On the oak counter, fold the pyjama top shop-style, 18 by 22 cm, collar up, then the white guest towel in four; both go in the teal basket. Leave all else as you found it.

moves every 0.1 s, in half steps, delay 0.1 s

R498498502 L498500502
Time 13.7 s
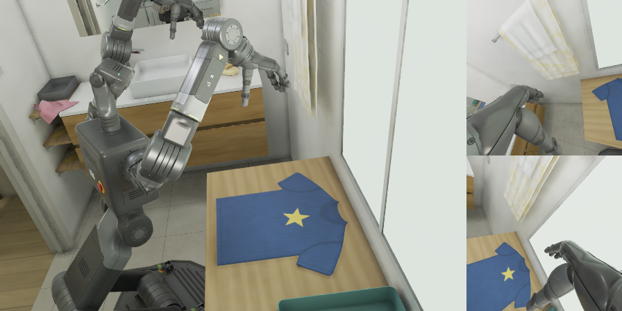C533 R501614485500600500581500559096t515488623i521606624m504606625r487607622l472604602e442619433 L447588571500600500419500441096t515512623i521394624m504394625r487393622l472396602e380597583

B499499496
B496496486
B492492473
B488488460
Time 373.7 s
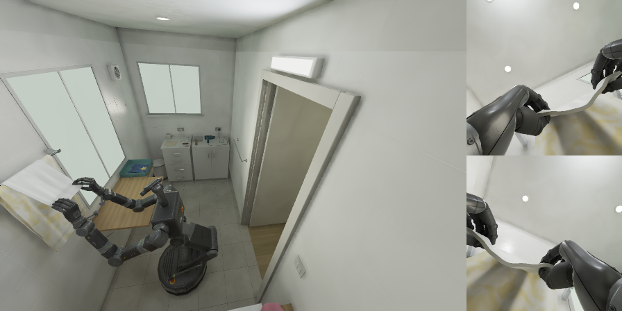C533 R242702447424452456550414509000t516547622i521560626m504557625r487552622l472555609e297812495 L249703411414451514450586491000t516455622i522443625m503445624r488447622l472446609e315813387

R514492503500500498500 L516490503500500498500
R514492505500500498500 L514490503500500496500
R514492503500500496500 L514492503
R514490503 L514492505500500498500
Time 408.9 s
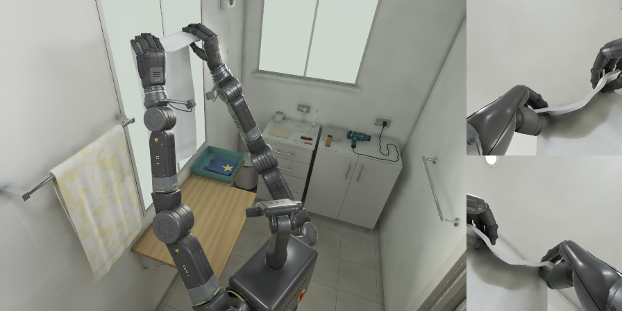C535 R464553491416460535532409472000t517547622i521560626m504557624r487552622l472555609e531663476 L440553464455460580468591528000t516455622i522443625m504445624r488448622l472446609e459663393

B507509418
B507508418
B507509417
B507509418
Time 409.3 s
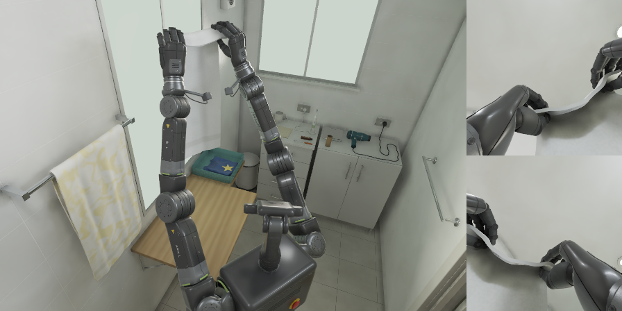C535 R486553505427459555524409465000t517547622i521560626m504557625r487552622l472555609e548663473 L456553485476460588476591535000t516455622i522443625m504445624r488448622l472446609e458663411

B507509419
B507508422
Lt503476488 B507508425
B506508429
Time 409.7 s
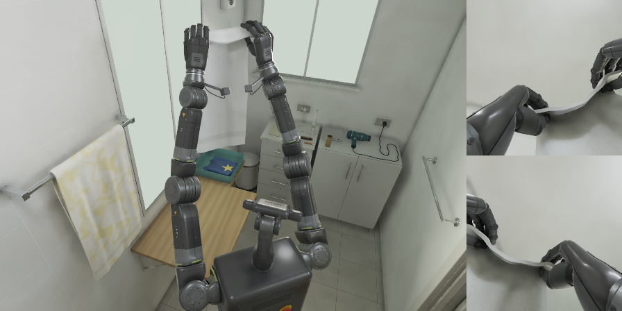C535 R511553513442459571514409460000t517547622i521560626m504557625r487552622l472555609e563663468 L476553501498460591485591540000t516455622i522443625m504445624r488448622l472446609e460663429

B506507433
Lm500506497 B505506440
Li498518493l500501500 B504506446
B504506454
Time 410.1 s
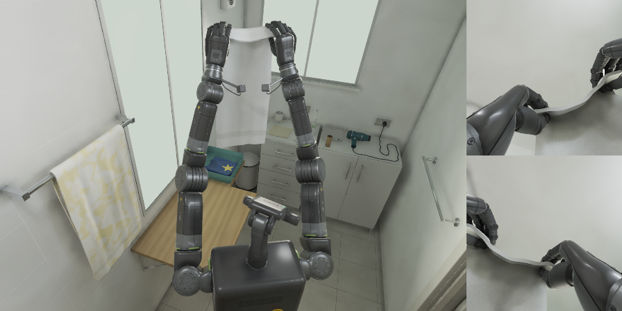C535 R531553515457460581506409458000t517547622i521560626m504557625r487552622l472555609e574663460 L495553510515460590493591542000t516455622i522443625m504445624r488448622l472446609e466663443

Lr500501500 B504505460
Lm501506498 B503503467
Lt502476488 B501502475
B501502484
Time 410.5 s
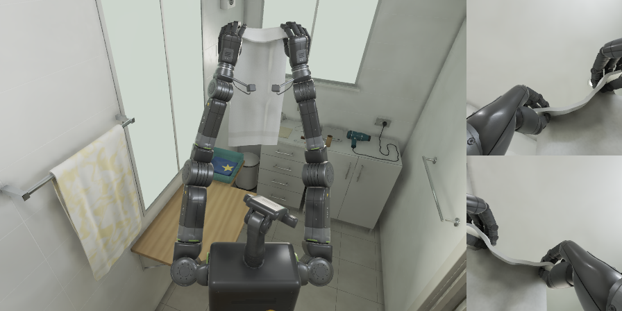C535 R543553515467460585501409458000t517547622i521560626m504557624r487552622l472555609e580663454 L506553513526460588498591542000t517455622i525443625m504447624r488449622l472447609e470663451

Lt502475487m501506497l501501500 B501501493
Lr500501500
hold
hold
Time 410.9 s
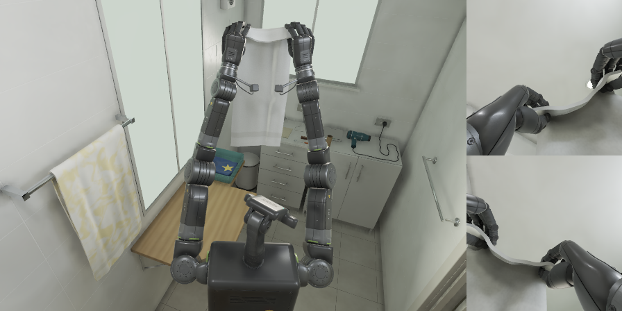C535 R546553514469459586501409458000t517547622i521560626m504557624r487552622l472555609e581663453 L509553514527460587499591542000t518454622i525443626m504446624r488450622l473448609e472663453

hold
hold
hold
hold
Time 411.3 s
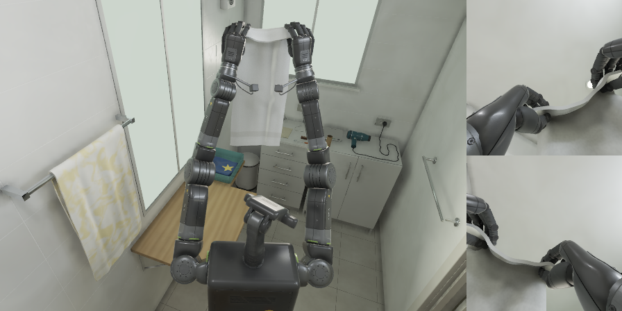C535 R545553514469459586501409458000t517547622i521560626m504557624r487552622l472555609e581663453 L509553514527460587499591542000t518454622i525443626m504446624r488450622l473448609e472663453

hold
hold
hold
hold
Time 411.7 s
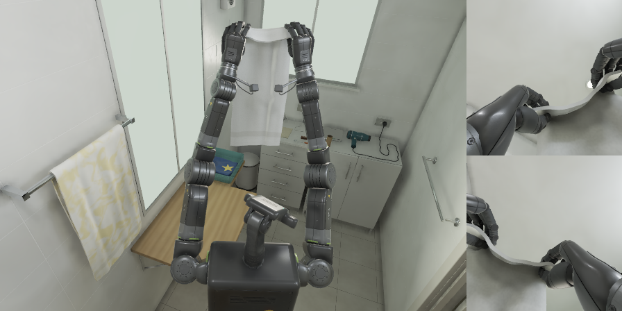C535 R545553514469459586501409458000t517547622i521560626m504557624r487552622l472555609e581663453 L509553514527460587499591542000t518454622i525443626m504446624r488450622l473448609e472663453

hold
hold
hold
hold
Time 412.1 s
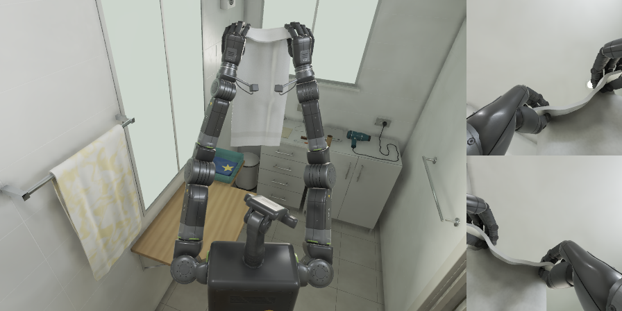C535 R545553514469459586501409458000t517547622i521560626m504557624r487552622l472555609e581663453 L509553514527460587499591542000t518454622i525443626m504446624r488450622l473448609e472663453

hold
hold
hold
hold
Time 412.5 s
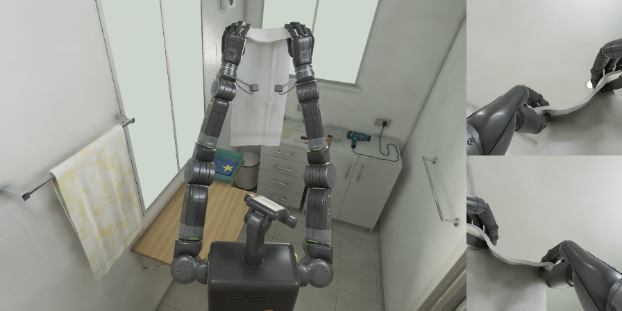C535 R545553514469459586501409458000t517547622i521560626m504557624r487552622l472555609e581663453 L509553514527460587499591542000t518454622i525443626m504446624r488450622l473448609e472663453

hold
hold
hold
hold
R495512507497502499500 L495512507497502499500
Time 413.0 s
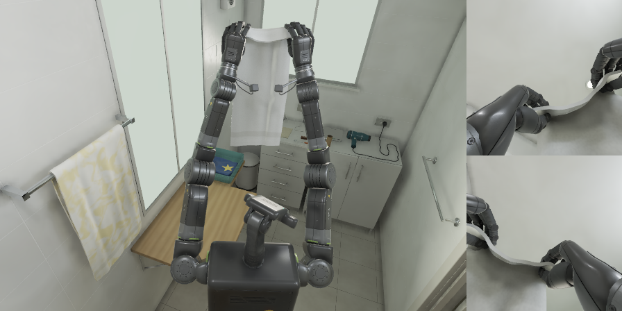C535 R545553514469459586501409458000t517547622i521560626m504557624r487552622l472555609e581663453 L509553514527460587499591542000t518454622i525443626m504446624r488450622l473448609e472663453

R492528515493504499500 L490528521493504499500
R490540525491504500500 L488540533491504500500
R489542528491504500500 L487542536491504500500e466528526
R489544528491504500500 L489546535491504500500e464530525
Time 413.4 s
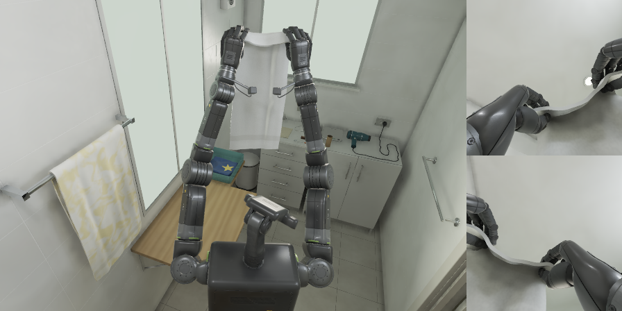C535 R545558517470463588500408461000t517547622i521560626m504557624r487552622l472555609e581668458 L508558518529463588500592539000t518454622i525443626m504446624r488450622l473448609e468667457

R489546526489506501500 L488548533489506501500e465532524
R489550526489506501500 L488550533489506501500e468534525
R489554528489506501500 L487552536488506499500e469534523
R490560532488506499500 L489560539487506500500e467538524
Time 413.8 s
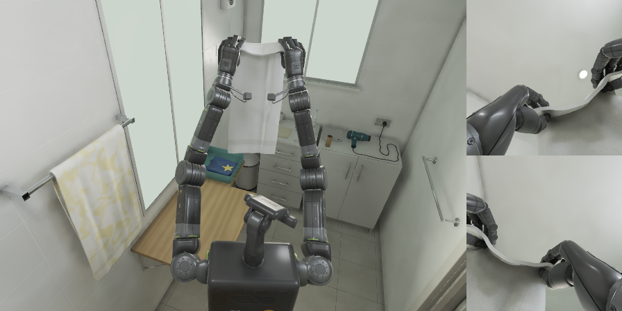C535 R543569524474470592499405468000t517547622i521560626m504557624r487552622l472555609e580677465 L506569526532470590501595532000t518454622i525443626m504446624r488450622l473448609e461673462

R489562535487506500500 L490562541487506502500e468538521
R489566535485506501500 L487566545487506502500
R488568533485506501500 L486568543487506500500
R488570533487506500500 L488570542485506501500
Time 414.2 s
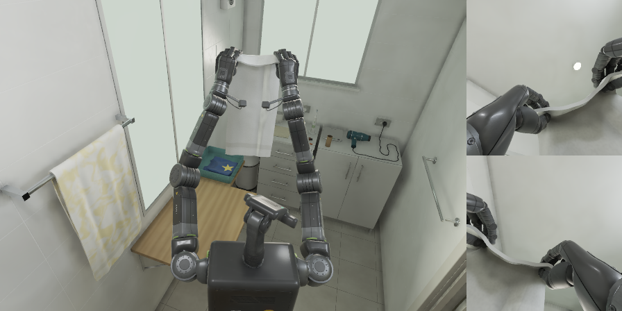C535 R541583532478479595498403478000t517547622i521560626m504557624r487552622l472555609e579687470 L503583535536478591502597523000t518454622i525443626m504446624r488450622l473448609e454681467

R489574535487506500500 L488574542485506501500
R489576535486506503500 L489576544486508503500
R490580534484508504500 L491580543484508504500
R490582534483508502500e497550513 L490580541484506504500
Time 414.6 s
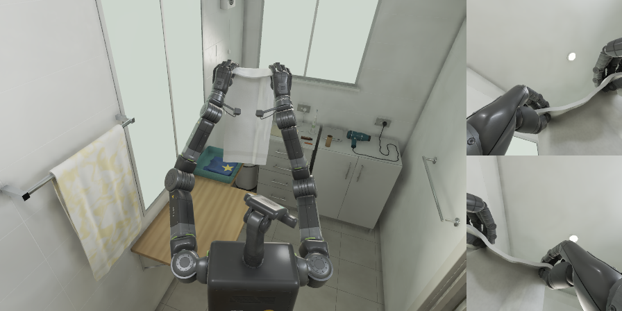C535 R538599540482488598499401488000t517547622i521560626m504557624r487552622l472555609e577698475 L501599545541488591502599512000t518454622i525443626m504446624r488450622l473448609e448690470

R490582532485506501500e512544510 L491582540485506501500
R493584530485506501500e520540508 L493584539485506501500
R493586530484506504500e521540505 L495586539484506504500
R495586530484506504500e513544504 L494588537484508504500
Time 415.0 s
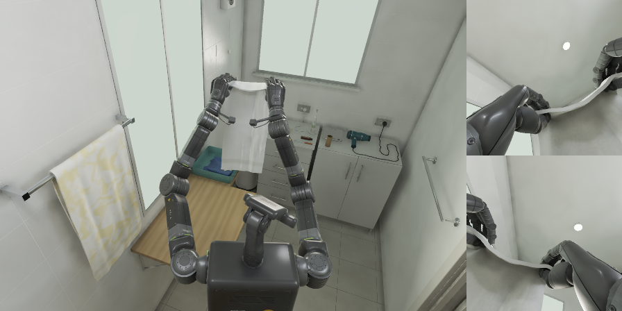C535 R536617548487499599500400499000t517547622i521560626m504557624r487552622l472555609e578709477 L499617555545499590501600501000t518454622i525443626m504447624r488450622l473448609e442699472

R492588529483506502500e515536503 L494588537484508504500
R491590527483506502500e513538503 L493590535484506504500
R493592526486506503500e504544503 L495592534484506504500
R493592526486506503500 L495592534484506504500
